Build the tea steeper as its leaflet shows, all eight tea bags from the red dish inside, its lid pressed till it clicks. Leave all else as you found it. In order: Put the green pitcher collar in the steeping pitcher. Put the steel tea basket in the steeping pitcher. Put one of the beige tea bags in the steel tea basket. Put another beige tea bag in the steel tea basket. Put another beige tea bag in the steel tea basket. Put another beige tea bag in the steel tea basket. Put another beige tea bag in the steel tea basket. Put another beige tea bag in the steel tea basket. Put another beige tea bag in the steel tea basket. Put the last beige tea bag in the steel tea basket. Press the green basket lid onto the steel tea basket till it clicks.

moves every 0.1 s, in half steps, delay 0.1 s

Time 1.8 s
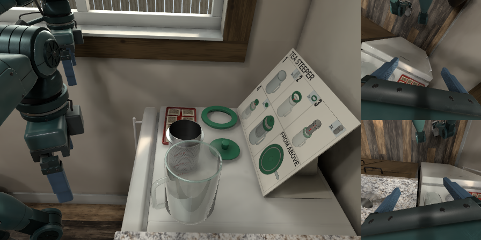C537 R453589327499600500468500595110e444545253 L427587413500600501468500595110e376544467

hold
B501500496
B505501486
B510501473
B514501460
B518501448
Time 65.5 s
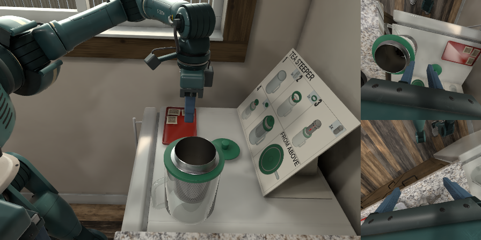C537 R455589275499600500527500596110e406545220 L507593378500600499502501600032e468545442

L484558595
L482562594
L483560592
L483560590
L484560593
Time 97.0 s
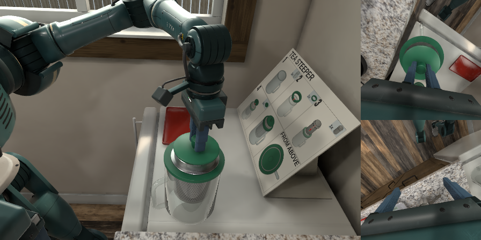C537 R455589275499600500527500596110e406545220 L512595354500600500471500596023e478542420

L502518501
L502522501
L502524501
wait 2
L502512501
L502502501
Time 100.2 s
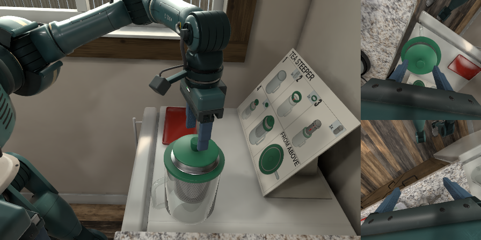C537 R455589275499600500527500596110e406545220 L510588354500600499471501596068e476539421

L422458506e478470523
L413470506e479478526
L416476505502500501500
L434482504
L452488502
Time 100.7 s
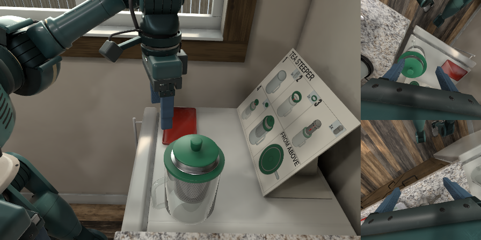C537 R455589275499600500527500596110e406545220 L491576355501600500471501596080e471532427

L473494502
hold
hold
hold
hold
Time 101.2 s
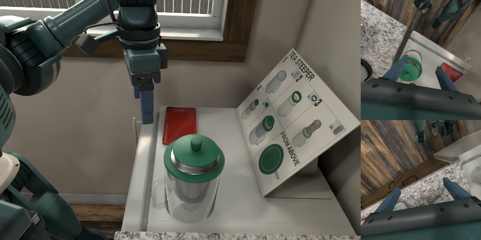C537 R455589275499600500527500596110e406545220 L484574355500600500471500596080e469531428

hold
hold
hold
hold
hold
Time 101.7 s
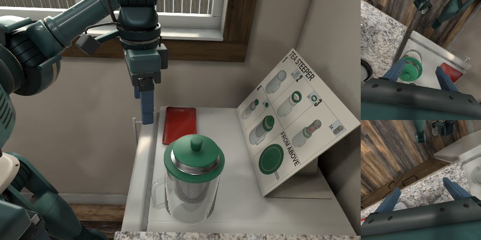C537 R455589275499600500527500596110e406545220 L484574355500600500471500596080e470531428

hold
hold
hold
hold
hold
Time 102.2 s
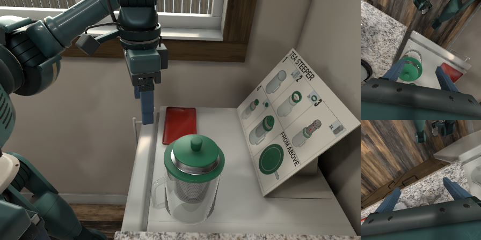C537 R455589275499600500527500596110e406545220 L484574355500600500471500596080e470531428

done
